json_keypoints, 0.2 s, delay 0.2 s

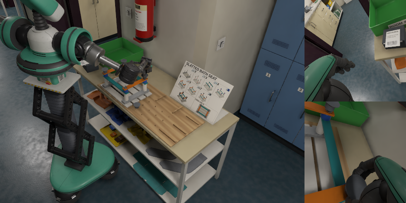R 437 -417 171, -1 0 -100, 94 33 -1, 28, tips 15 25 124, 23 69 125, 6 66 123, -10 42 57, -22 41 52. L 328 379 331, 0 0 -100, -100 -1 0, 96, tips 15 12 123, 21 -106 124, 4 -106 125, -13 -107 122, -28 -104 102. Base. Camera -978 -985 1220, 72 26 -65, 35 -94 2
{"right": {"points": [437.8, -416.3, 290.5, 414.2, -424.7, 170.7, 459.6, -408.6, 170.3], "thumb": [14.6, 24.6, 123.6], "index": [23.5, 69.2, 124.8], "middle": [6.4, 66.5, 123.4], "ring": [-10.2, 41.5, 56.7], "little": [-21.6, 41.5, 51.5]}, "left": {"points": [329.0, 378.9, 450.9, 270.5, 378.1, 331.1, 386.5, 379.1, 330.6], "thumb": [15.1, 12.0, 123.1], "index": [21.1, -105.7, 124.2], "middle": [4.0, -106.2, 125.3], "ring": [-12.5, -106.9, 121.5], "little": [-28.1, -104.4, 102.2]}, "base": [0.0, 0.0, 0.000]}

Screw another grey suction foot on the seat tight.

{"right": {"points": [439.7, -414.8, 291.0, 423.8, -408.4, 171.1, 454.3, -421.9, 171.0], "thumb": [16.8, 42.3, 119.5], "index": [22.2, 60.9, 122.7], "middle": [6.3, 63.3, 122.6], "ring": [-10.0, 42.4, 55.8], "little": [-21.0, 40.7, 52.1]}, "left": {"points": [329.4, 379.0, 450.9, 270.8, 378.2, 331.2, 386.8, 379.1, 330.6]}, "base": [0.0, -0.2, 0.000]}
